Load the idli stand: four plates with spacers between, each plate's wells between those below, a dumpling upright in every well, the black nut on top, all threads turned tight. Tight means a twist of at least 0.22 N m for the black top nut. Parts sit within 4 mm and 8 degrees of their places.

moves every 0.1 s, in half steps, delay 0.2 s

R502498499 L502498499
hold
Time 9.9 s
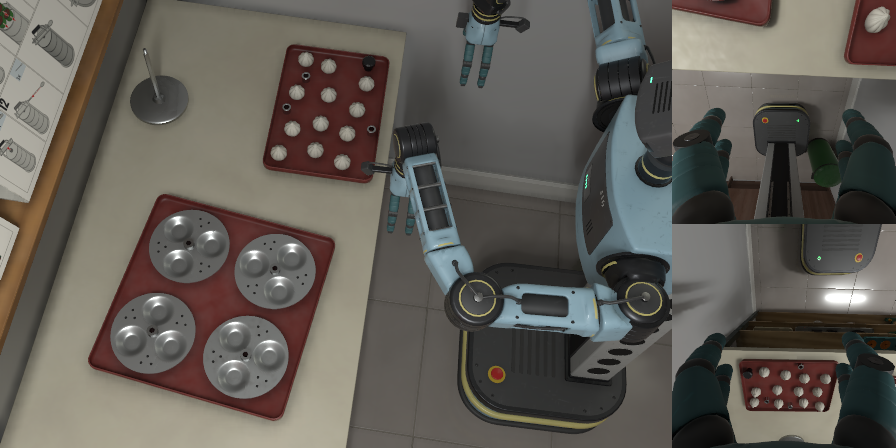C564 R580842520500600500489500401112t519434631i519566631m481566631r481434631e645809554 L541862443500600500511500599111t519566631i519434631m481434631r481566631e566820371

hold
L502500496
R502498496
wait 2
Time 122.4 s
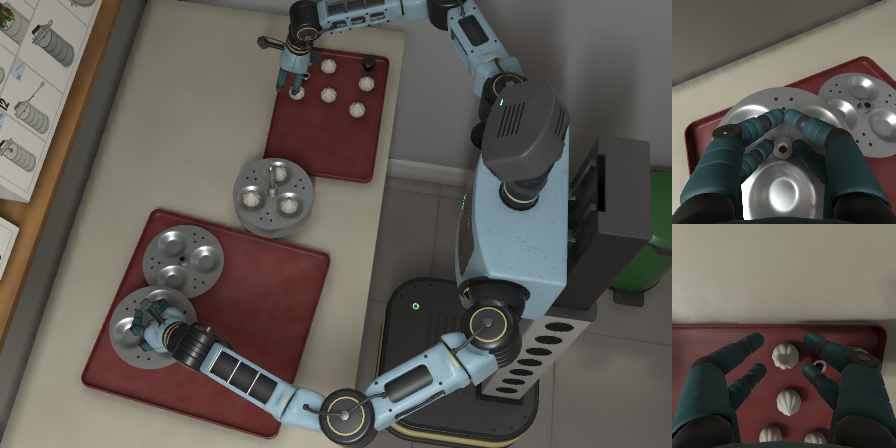C564 R480891538481598503514500599038t519473631i519527631m481527631r481473631e565822538 L414882384444567549566500575000t519507630i519493630m481482631r481516631e514833324

L592454620502540499500
L578460602500536500500
L562468579500528500500
L539480549500518500500
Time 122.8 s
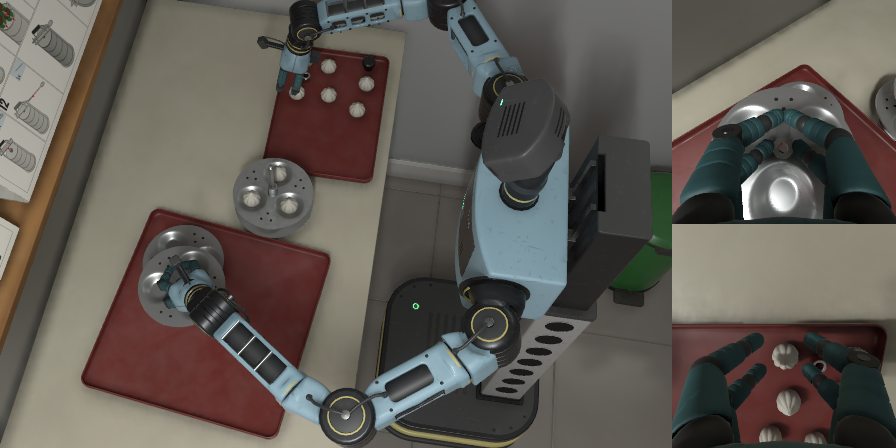C564 R480891538481598503514500599038t519473631i519527631m481527631r481473631e565822538 L430873406457567560581500558000t519506630i519493630m481482631r481516631e513831324

L522488524
hold
hold
hold
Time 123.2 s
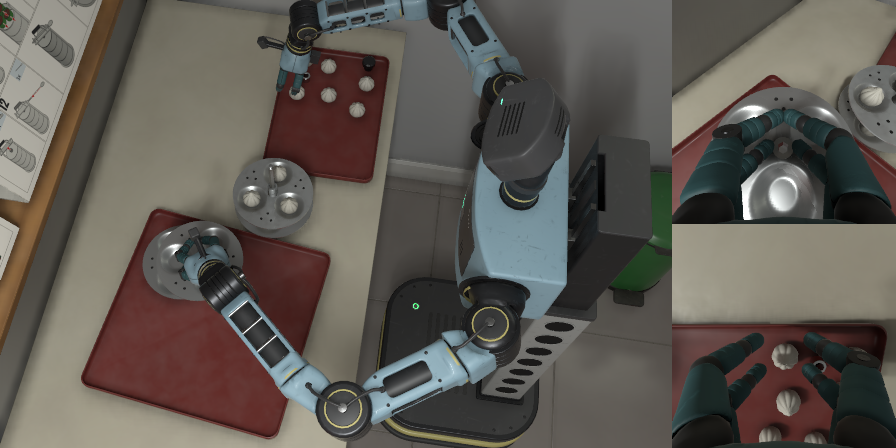C564 R480891538481598503514500599038t519473631i519527631m481527631r481473631e565822538 L437870416464567565588501548000t519506630i519493630m481482631r481516631e512831327

hold
hold
hold
L501498497
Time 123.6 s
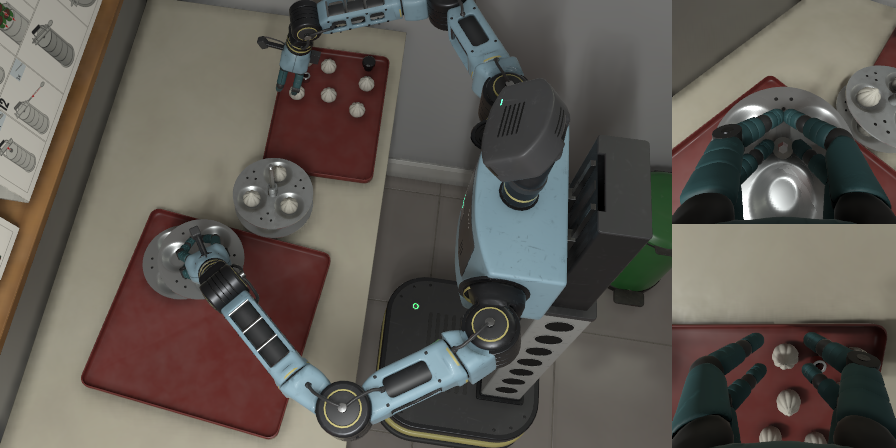C564 R480891538481598503514500599038t519473631i519527631m481527631r481473631e565822538 L438869417465567565588500547000t519506630i519493630m481482631r481516631e512831327

hold
L502498496
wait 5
L513472513500508500500
L527446528500518500500
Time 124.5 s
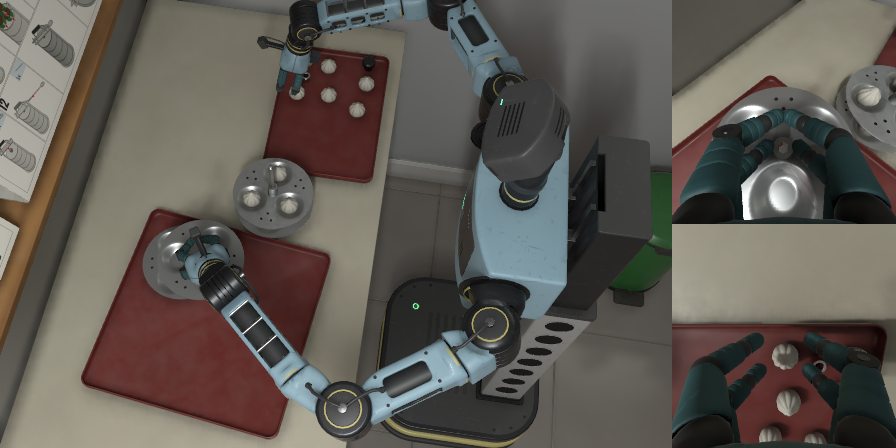C564 R480891538481598503514500599038t519473631i519527631m481527631r481473631e565822538 L438869417465567565588500547000t519506630i519493630m481482631r481516631e512831327

L545414555500532500500
L562398575500542500500
L578394593500550500500
L588402606502554499500
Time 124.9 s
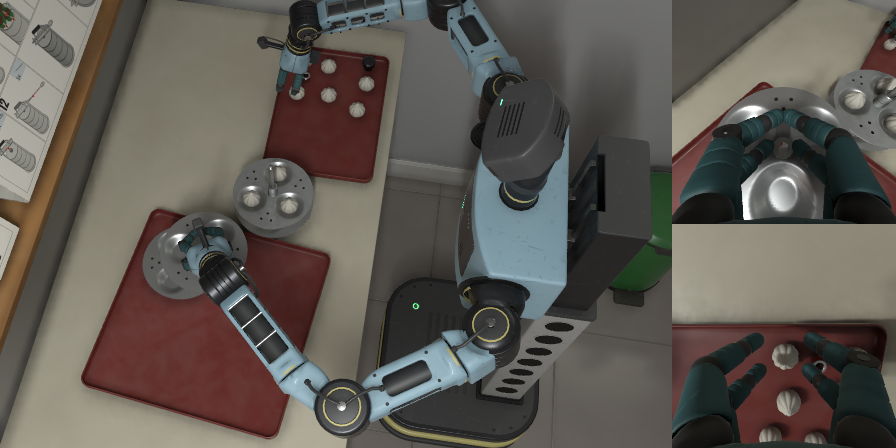C564 R480891538481598503514500599038t519473631i519527631m481527631r481473631e565822538 L441863421470567568591500541000t519506630i519493630m481482631r481516631e511829328

L597420614502556499500
L601438621502554499500
L605458623500552500500
L601476621500548500500
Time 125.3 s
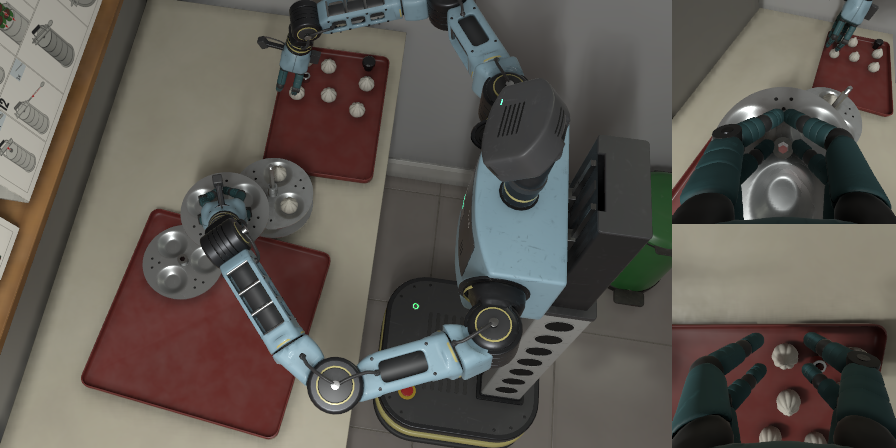C564 R480891538481598503514500599038t519473631i519527631m481527631r481473631e565822538 L453848437490567573599500514000t519506630i519493630m481482631r481516631e507824337

L585494598500538500500
L562510572502528499500
L538526540
L519536516
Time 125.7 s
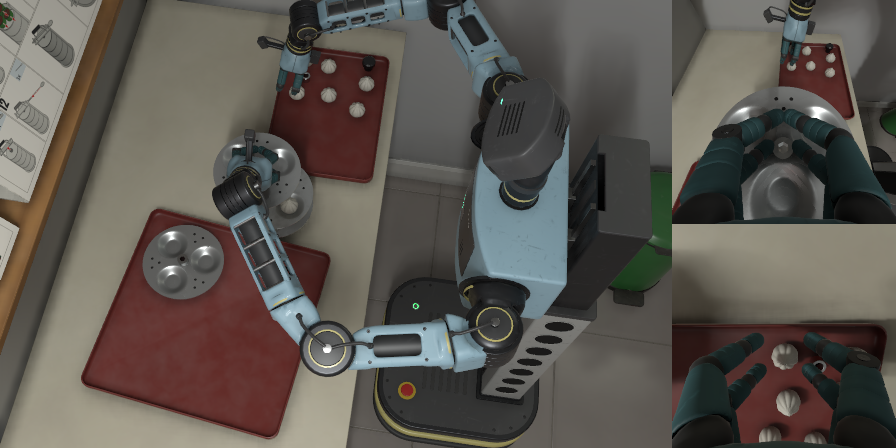C564 R480891538481598503514500599038t519473631i519527631m481527631r481473631e565822538 L469843456510567573599500487000t519506630i519493630m481482631r481516631e504823352

L509542504
L503544498
L502548499
L501558497
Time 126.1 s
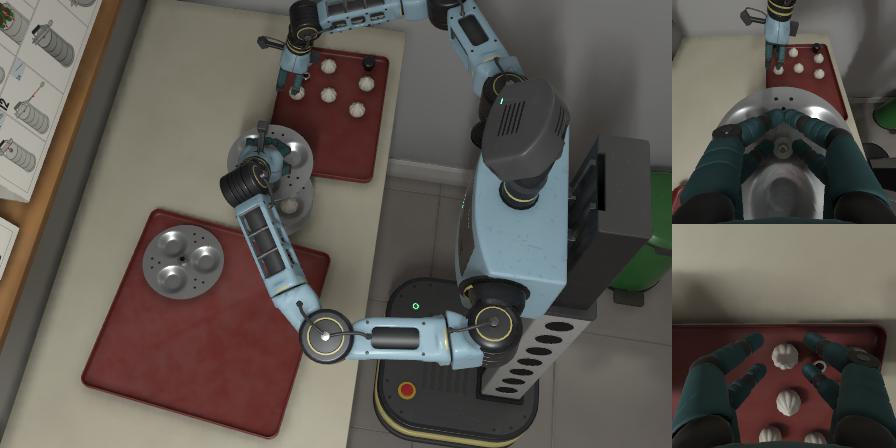C564 R480891538481598503514500599038t519473631i519527631m481527631r481473631e565821538 L474848462515567573598499480000t519506630i519493630m481482631r481516631e504825356

L501572497
L502584496
L502580496
L502564496
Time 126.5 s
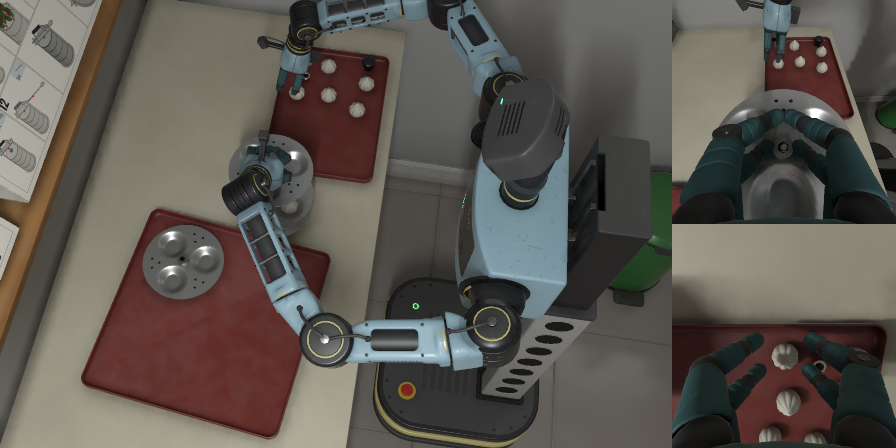C564 R480891538481598503514500599038t519473631i519527631m481527631r481473631e565822538 L474857462515567573598500480000t519506630i519493630m481482631r481516631e504830356

L503540498t500503500i500499499m500502499r500498499
L503520498t500510501i500490501m500498500r500503500
Lt500515501i500485501m500496500r500506500
Lm500495501
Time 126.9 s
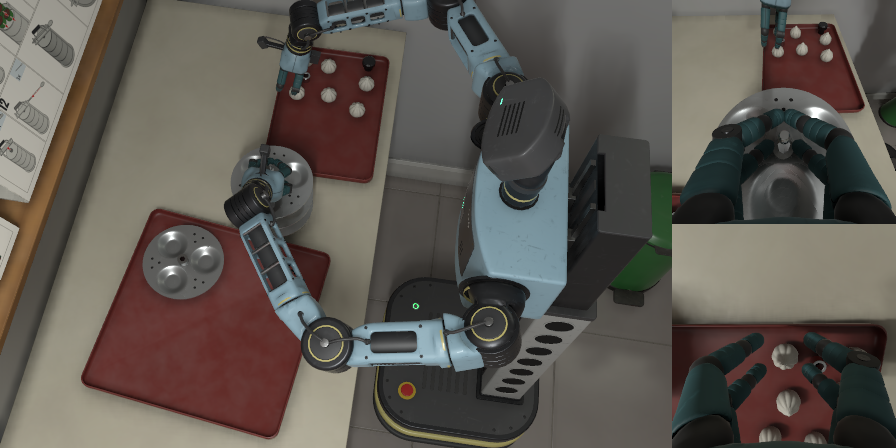C564 R480891538481598503514500599038t519473631i519527631m481527631r481473631e565822538 L474868462515567573598500480000t519507630i519493630m481482631r481516631e506835356

Lt500507500r500506500
Li500496500m500496501
hold
Lm500495501r500500501
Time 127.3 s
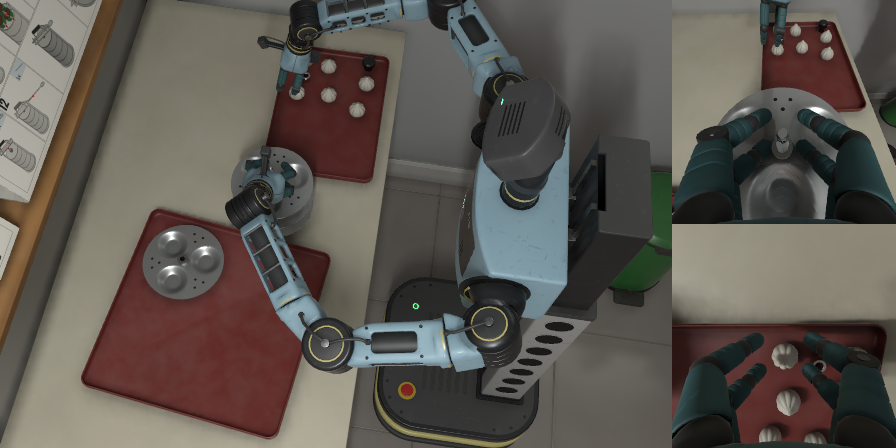C564 R480891538481598503514500599038t519473631i519527631m481527631r481473631e565822538 L474869462515567573598500480024t519521631i519480631m481480631r481521631e506836356

R502508499 L498488489
R502526499 L495466473r500499500e495478480
R502542499t500505500i500495500m500495500r500505500 L485438448e493468462
R502548499 L474416422500496500500m500501500
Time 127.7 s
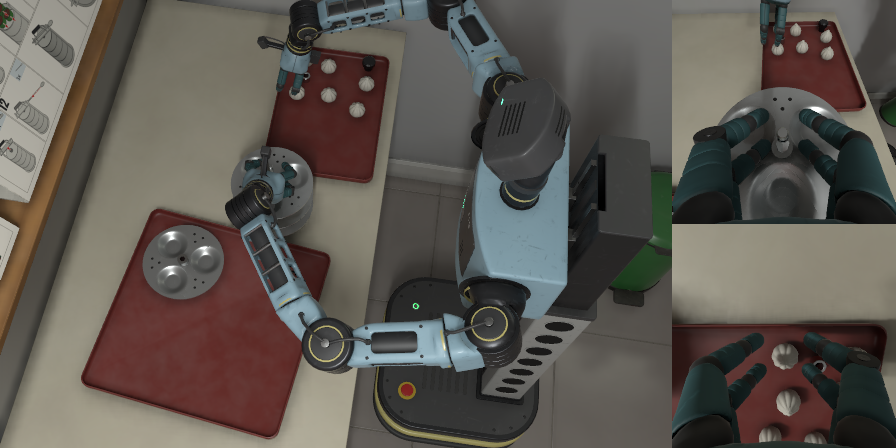C564 R480891538481598503514500599038t519473631i519527631m481527631r481473631e565822538 L474869462515567573598500480028t519522631i519477631m481477631r481524631e506836356

R502542499t500505500i500494500m500495500r500506500e490508495 L447428408500484500500
R502526499t500505500i500494500m500495500r500506500 L412466409500466500500
Rt500505500i500495500m500498500r500506500 L385516418500450500500
Rt500505500i500495500m500499500r500501500 L371554426500440500500m500501499
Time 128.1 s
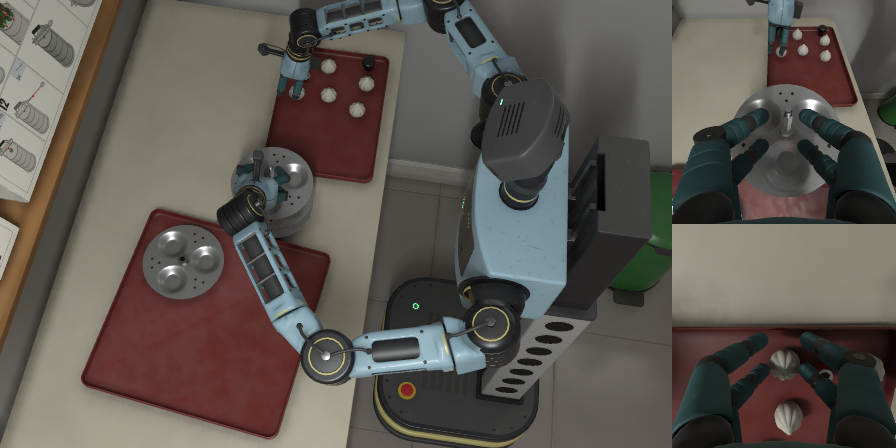C564 R480898538481598502514500599029t519478631i519523631m481523631r481477631e564824538 L470859452513567573599500483028t519522631i519477631m481476632r481523631e505830348

Rt500505500i500495500m500499500 L371580433500436500500
Rt500505500i500495500m500499500 L374596436498434501500
Rt500505500i500495500m500499500 L381606439499436503500
Rt500505500i500495500 L385610441499436503500
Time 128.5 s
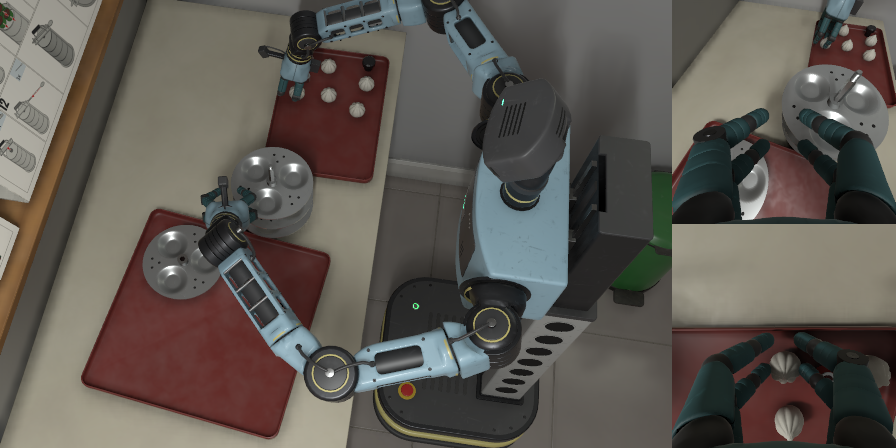C564 R480899538481598503514500599017t519484631i519517631m481524631r481478632e563823537 L451864440492567574599499511029t519522631i519477631m481477631r481523631e506831342

Rt500505500i500495500m500499500 L398602447499442503500
Rt500505500i500494500 L416586458499452503500
Rt500505500i500494500 L442560470499466503500
Rt500505500i500495500 L468534482
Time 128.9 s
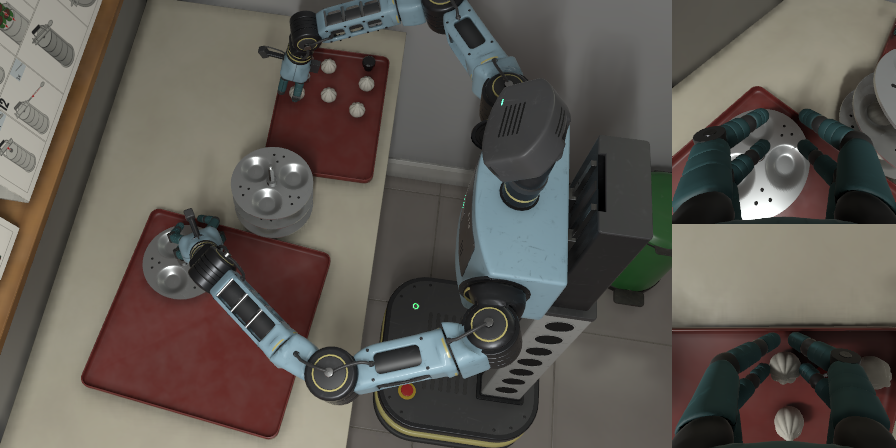C564 R480900538481598503514500599005t519490631i519511631m481524631r481477632e563823537 L431880430468567567590499544029t519522631i519477631m481477631r481523631e507836343

Rt500502499i500496498m500494499r500507498
Rt500502498i500496497 L498504497500496500500
hold
hold
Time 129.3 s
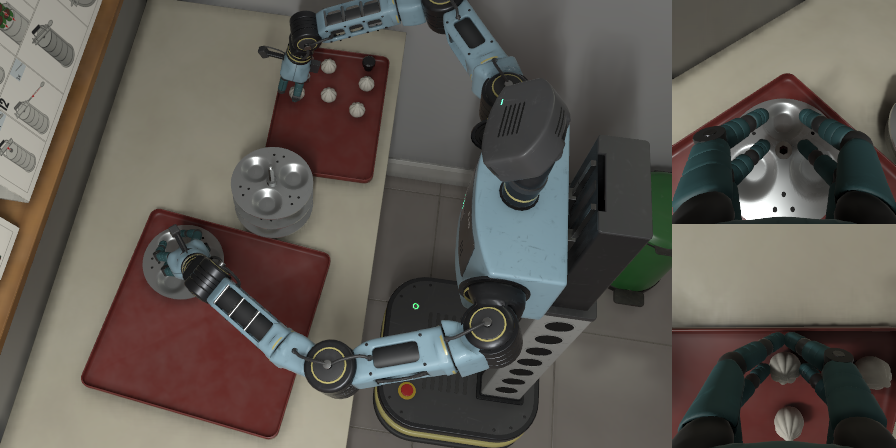C564 R480900538481598503514500599000t519494632i519507632m481524631r481477631e564823537 L424888426458567561583500556029t519522631i519477631m481477631r481523631e507838347

hold
hold
R502490499
R502476499
R499448491
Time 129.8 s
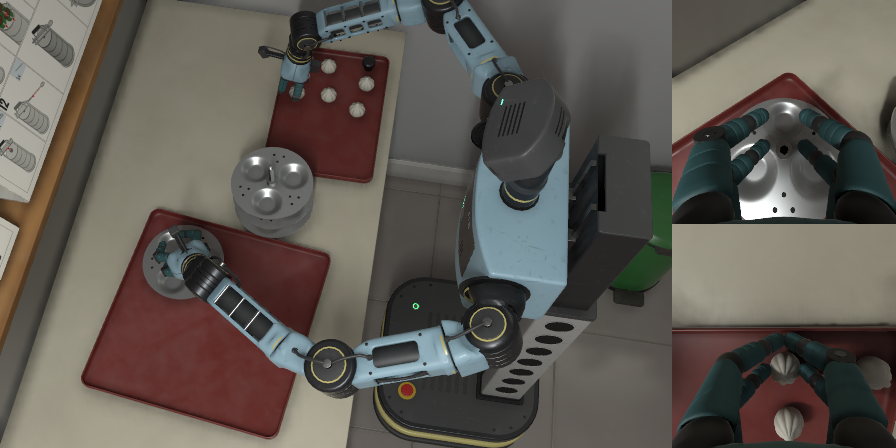C564 R480900538481598503514500599000t519494630i519507630m481523631r481478631e564823537 L424888426458567561582500557029t519522631i519477631m481477631r481523631e507838347

R494422475
R483406438 L502498496
R470402401
R459406371
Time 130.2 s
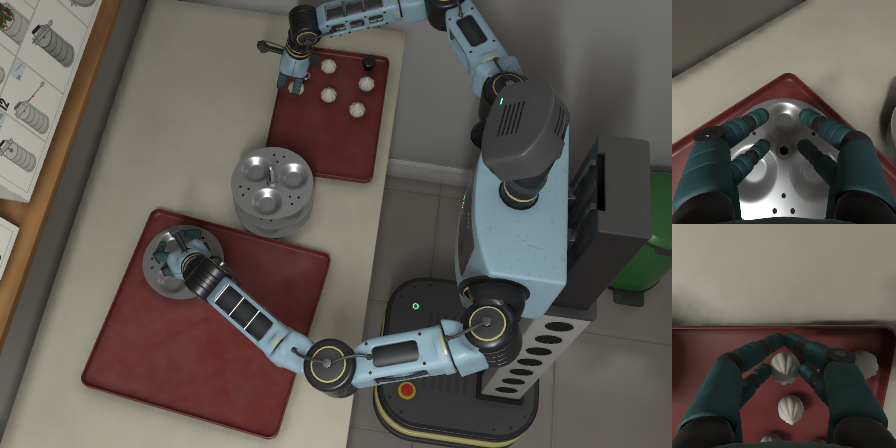C564 R479894537481598503514500599000t519494630i519507630m481523631r481479631e565822538 L424888426458567561582500557029t519522631i519477631m481477631r481523631e507838347

R454410355500502500500e431468467
R453412349
R452416344500502500500
R453422341
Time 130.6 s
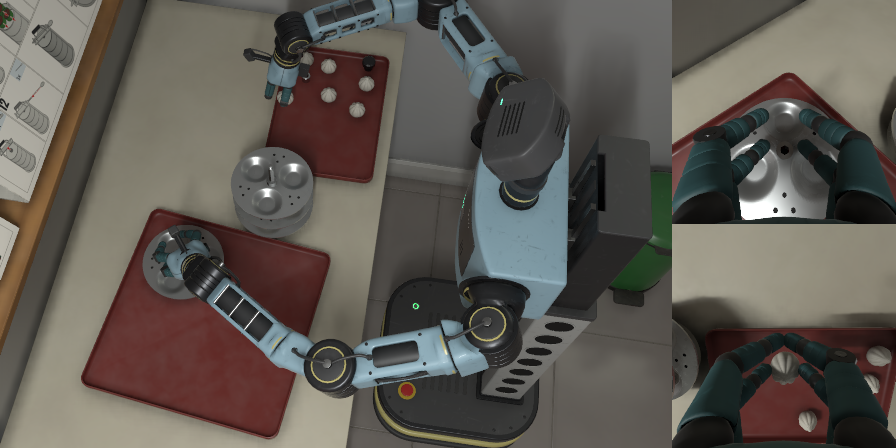C564 R474879520481598503514500599000t519494630i519507630m481523631r481479631e559818536 L423888426458567561582500557029t519522631i519477631m481477631r481523631e507838347

R451430338
R449442335
R451460338500502500500
R466496359
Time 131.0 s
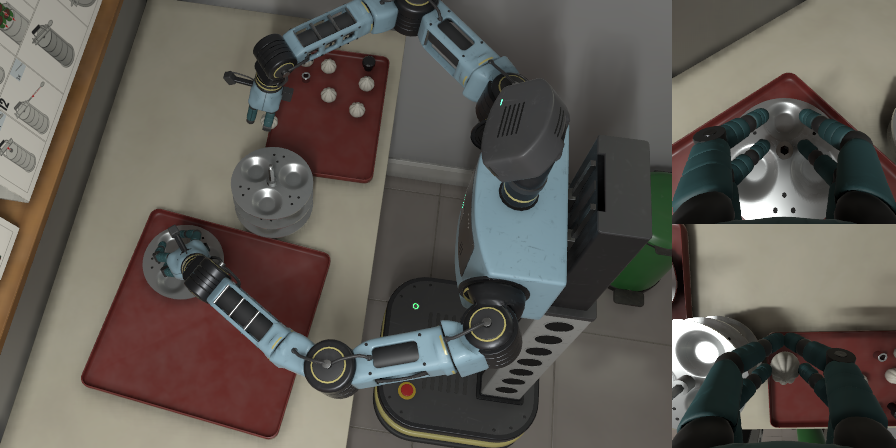C564 R466866496481598503515500599000t519494630i519507630m481523631r481479631e545813527 L423888426458567561582500557029t519522631i519477631m481477631r481523631e507838347

R482530389
R498552431
R504554465
R504538488
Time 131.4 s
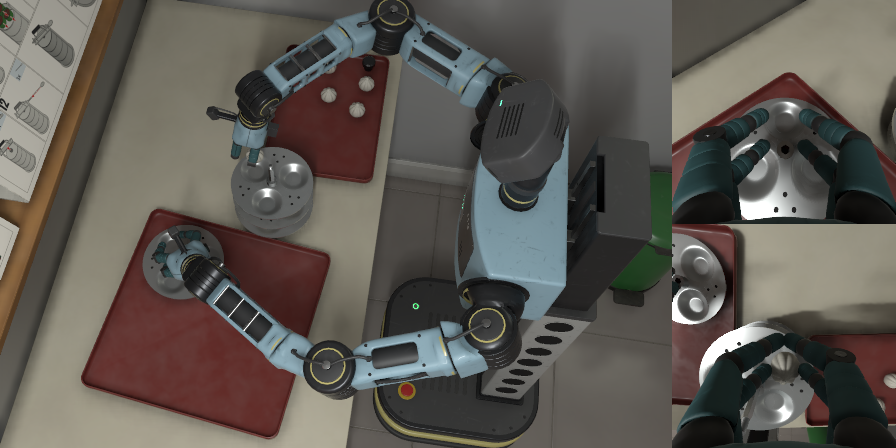C564 R459864472482598504516499599000t519494630i519507630m481523631r481479631e533811514 L423888426458567561582500557029t519522631i519477631m481477631r481523631e507838347

hold
hold
hold
hold
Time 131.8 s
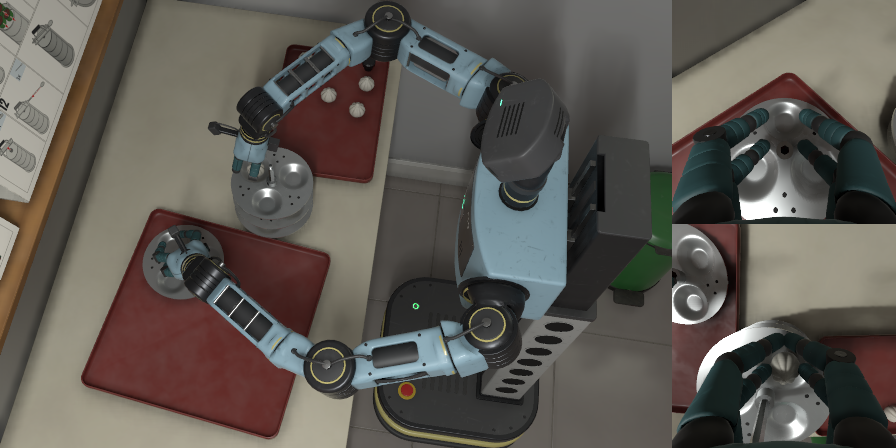C564 R460871468482598503516500599000t519494630i519507630m481523631r481479631e531814512 L423888426458567561582500557029t519522631i519477631m481477631r481523631e507838346

hold
hold
R503496501
hold
hold
R504498500
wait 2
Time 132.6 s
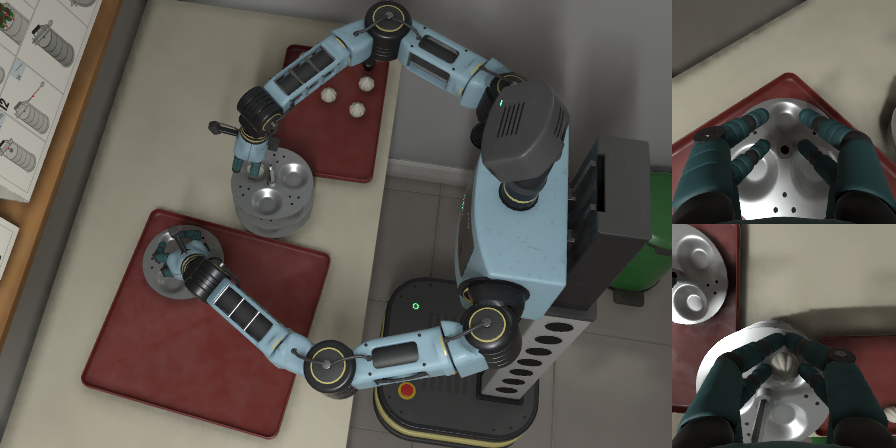C564 R460871468481598503516500599000t519494630i519507630m481523631r481479631e532814512 L423888426458567561582500557029t519522631i519477631m481477631r481523631e507838346

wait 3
R502502499
R502504499t500501500i500497499
Rt500496500i500503500m500497499r500502499
R501494502t500486501i500513501m500501500r500497500
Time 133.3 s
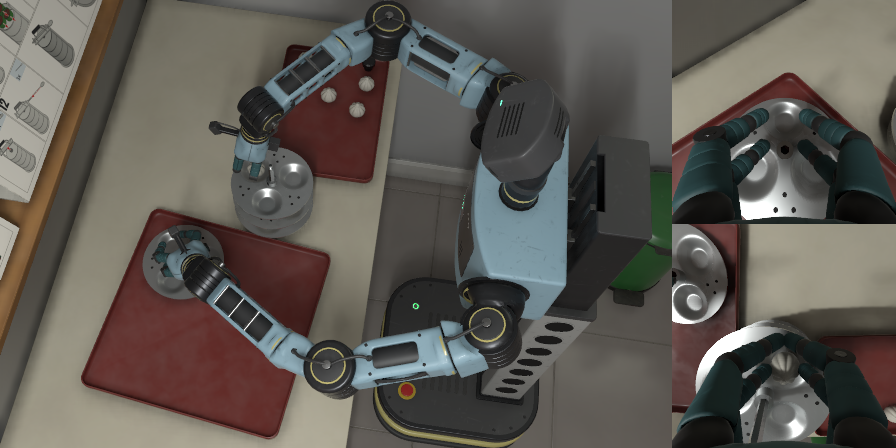C564 R460871468481598503516500599000t519494630i519507630m481523631r481479631e532814512 L423888426458567561582500557029t519522631i519477631m481477631r481523631e507838346

R499466505t500484500i500519501m500504500r500494500
R500436516t500484500i500517500m500505500r500494500
R527418544499504498500i500511500m500504500
R562418575500508496500m500502500r500498500e555464560
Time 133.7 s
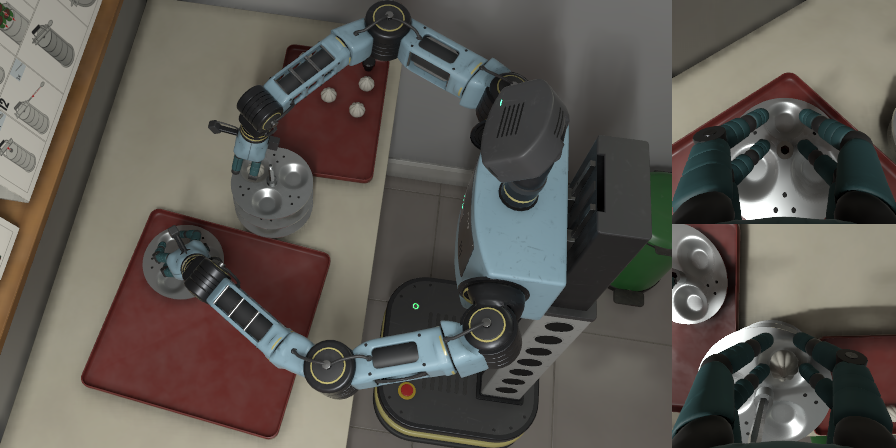C564 R459869469481598503516500599024t519480631i519520631m481525631r481475631e532814512 L423888426458567561582500557029t519522631i519477631m481477631r481523631e507838346

R596440603500512496500
R617470619499514494500
R627510624498514492500
R629540623498514492500
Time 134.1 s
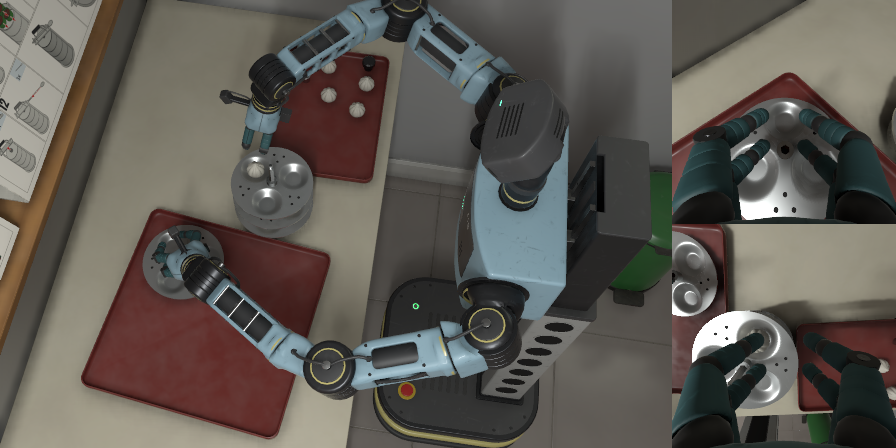C564 R466858478482598503519500598038t519473631i519527631m481528631r481473631e539809520 L423888426458567561582500557029t519522631i519477631m481477631r481523631e507838346

R624566616499514491500
R621584611499514491500
R617596607499514491500
R614602606498514492500
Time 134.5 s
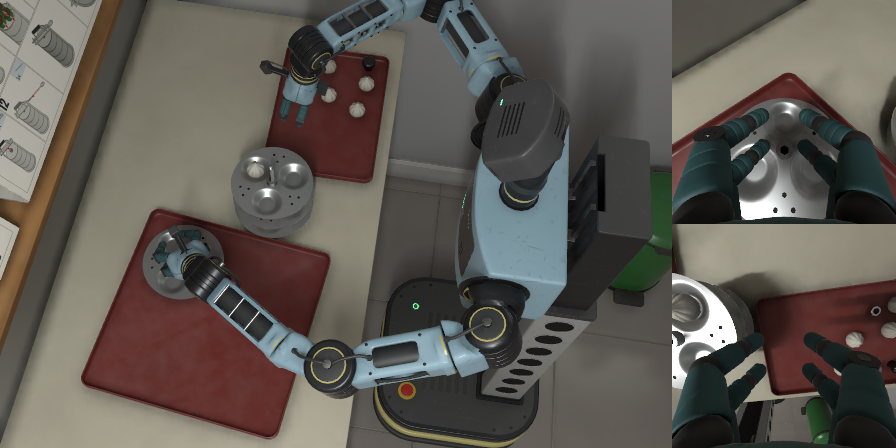C564 R485862497485599503526501597038t519473631i519527631m481528631r481473631e559812535 L423888426458567561582500557029t519522631i519477631m481477631r481523631e507838347

R612604603498514492500
R607602599499512494500
R593588584499510494500
R573568566500508496500
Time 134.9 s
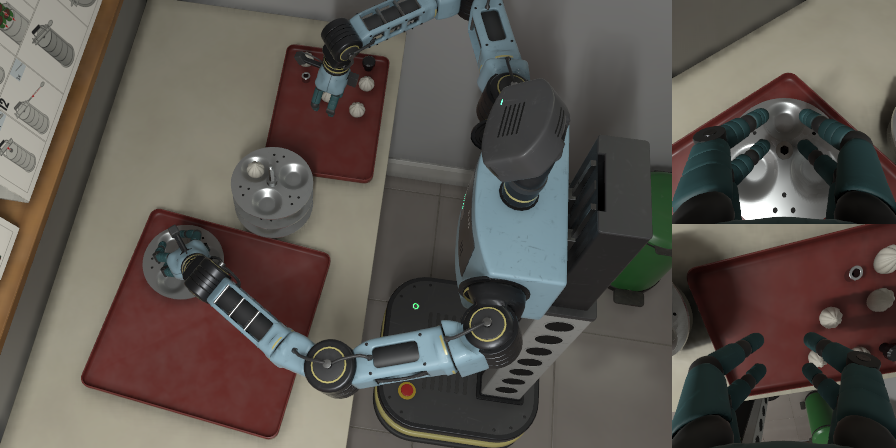C564 R505880517489599503534501594038t519473631i519527631m481528631r481473631e580818542 L424888426458567561582500557029t519522631i519477631m481477631r481523631e507838347

R548542541501506497500
hold
hold
hold
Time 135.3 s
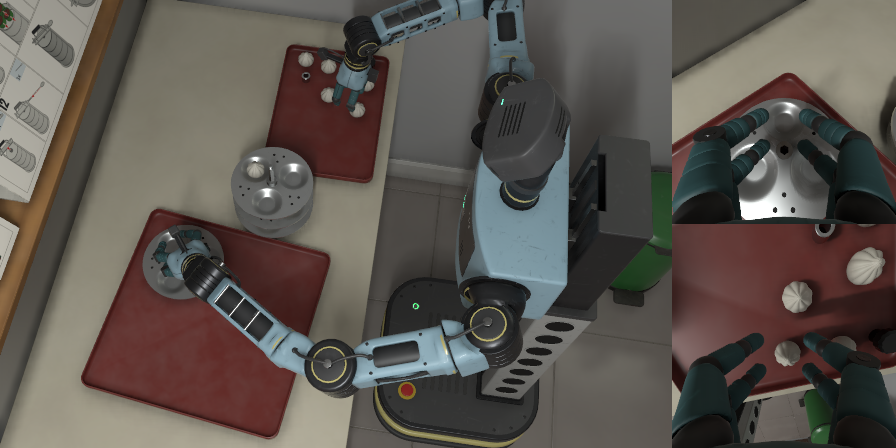C564 R516890527492600503538501592038t519473631i519527631m481528631r481473631e593820542 L424888426458567561582500557029t519522631i519477631m481477631r481523631e507838347

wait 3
R501498497
hold
hold
R501516497
R501536497t500505500i500495500m500494500r500505500
R501550497
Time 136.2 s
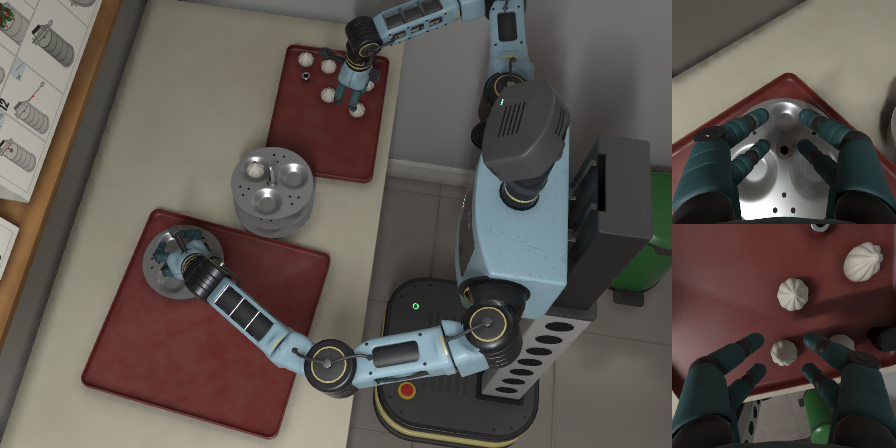C564 R516891528492600503539500592038t519473631i519527631m481528631r481473631e594820542 L424888426458567561582500557029t519522631i519477631m481477631r481523631e507838347

R502550499t500505500i500495500r500505500
R501534497t500505500i500495500m500494500r500505500
R502518499t500504500i500495500m500494500r500505500
Rt500504500i500495500m500499500r500499500
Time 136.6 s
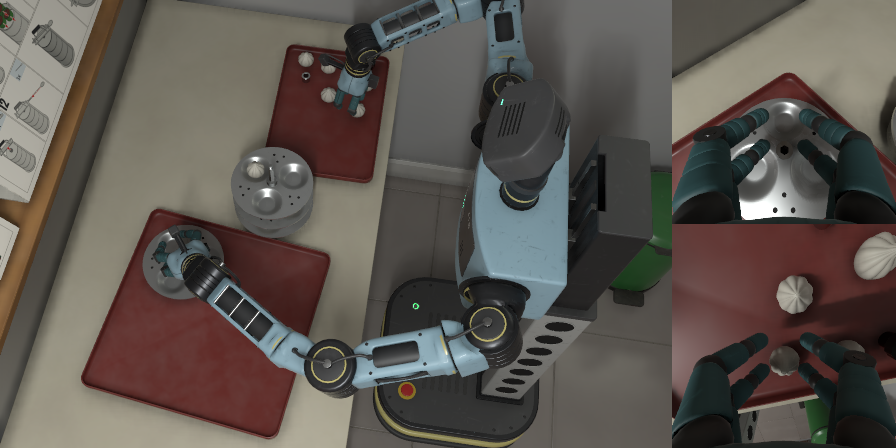C564 R516897528492600503539500592029t519478631i519523631m481523631r481477631e592821542 L423888426458567561582500557029t519522631i519477631m481477631r481523631e507838347

Rt500504500i500495500r500499500
R502506499t500504500i500495500r500500499
Rt500504500i500495500r500501500
Rt500504500i500495500r500501500
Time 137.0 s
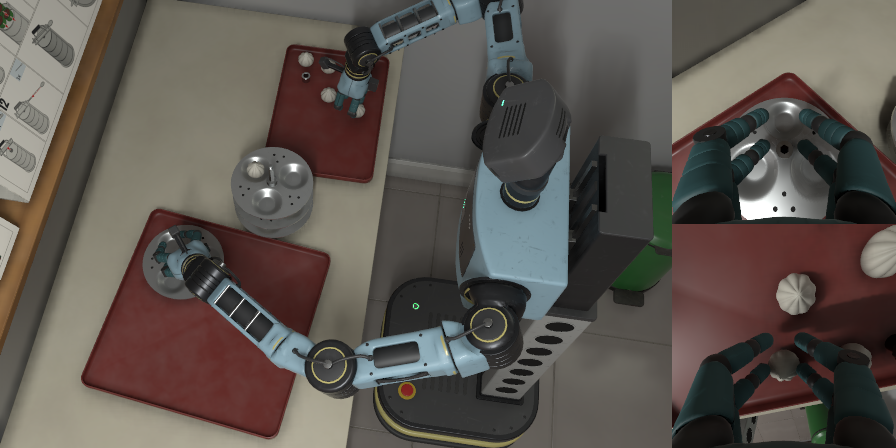C564 R516899528492600503538500592019t519483631i519517631m481521631r481477631e592821542 L424888426458567561582500557029t519522631i519477631m481477631r481523631e507838347

Rt500504500i500495500m500499500r500500501
Rt500504500i500495500r500500501
Rt500504500i500495500r500501500
Rt500504500i500495500r500501499
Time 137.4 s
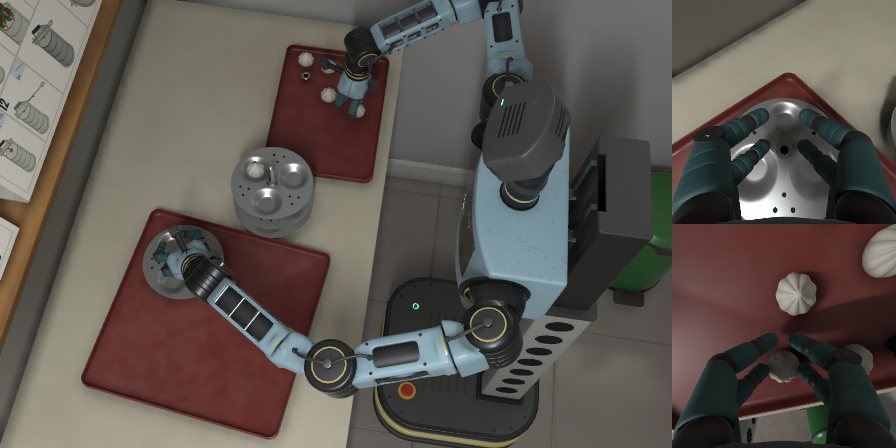C564 R516900528492600503538500592009t519487631i519512631m481522631r481476631e592821542 L424888426458567561582500557029t519522631i519477631m481477631r481523631e507838347

Rt500505500i500495500
Rt500505500
Rt500502499i500495498m500494499r500506499
Ri500495497m500494498r500507499
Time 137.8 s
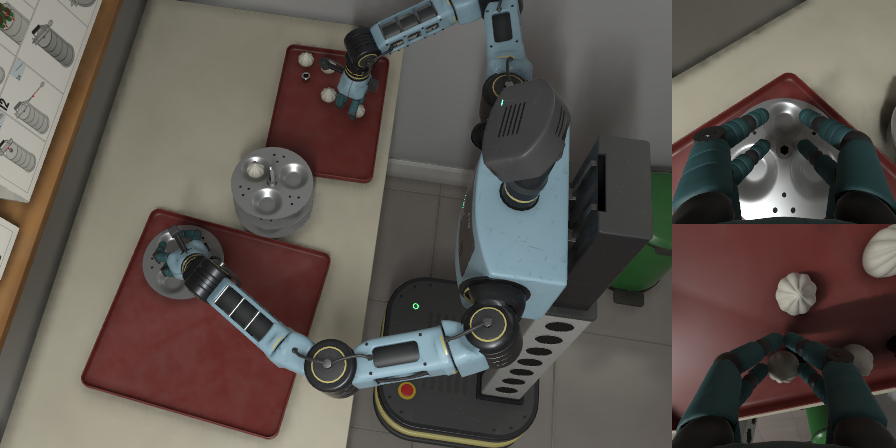C564 R516900528492600503538500592000t519492631i519507631m481522631r481475631e592821542 L424888426458567561582500557029t519522631i519477631m481477631r481523631e507838347

hold
hold
Rt500502499
hold
hold
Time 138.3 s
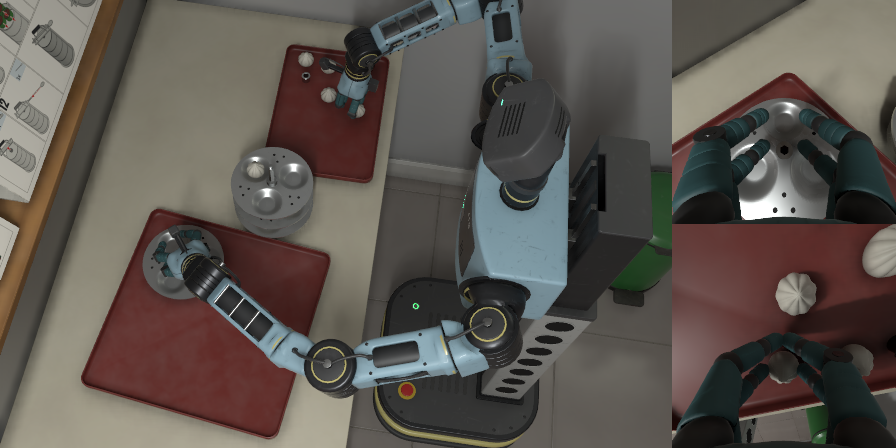C564 R516900528492600503538500592000t519493631i519506631m481521631r481476631e592821542 L424888426458567561582500557029t519522631i519477631m481477631r481523631e507838347

R502490499
R501478497m500495499
R499452491500506500500
R493428481500516500500
R479410450502544499500
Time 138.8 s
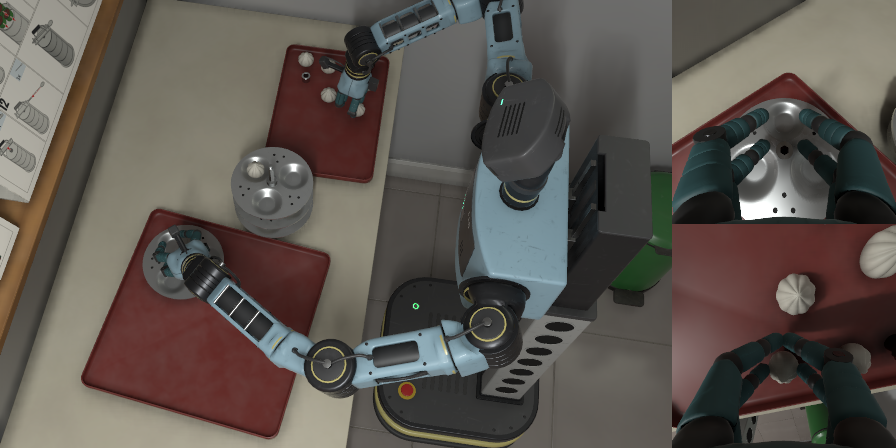C564 R516899528492600503539500592000t519493631i519506631m481521631r481477631e592821542 L423888426458567561582500557029t519522631i519477631m481477631r481523631e507838347

R464404417502574499500
R450404387502600499500e400484497 Le500502504
R444408373500616500500e375476487
R440412363500624500500
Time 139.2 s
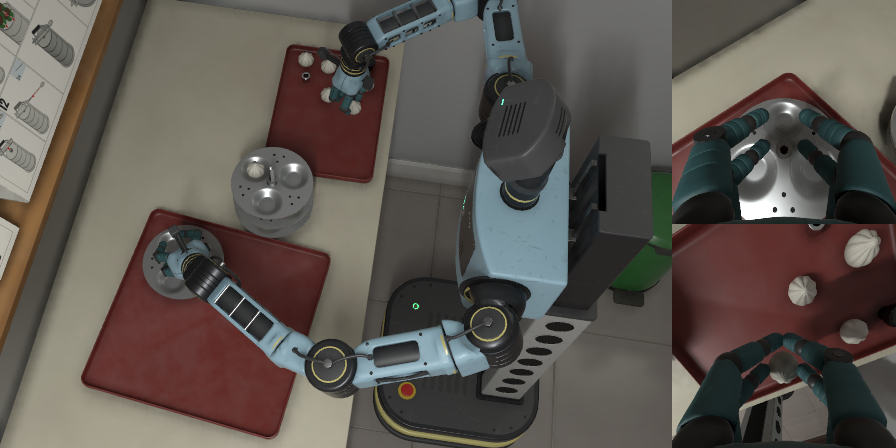C564 R513885520493600505561500580000t519493631i519506631m481521631r481477631e590820542 L424888426458567561582500557029t519522631i519477631m481477631r481523631e507838347

R441416360500628500500
R439420357500630500500
R439428352500630500500
R435442350500630500500e358460416
